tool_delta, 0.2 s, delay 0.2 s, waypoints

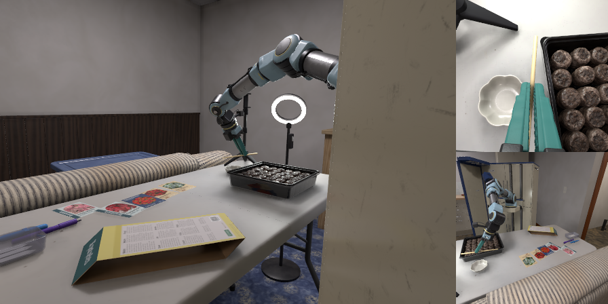R 73 208 1187, 43 82 37, 65 0 -76, 5. Camera 313, 0 17 99, 100 -2 0

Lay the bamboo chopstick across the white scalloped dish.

R492454513501501500501
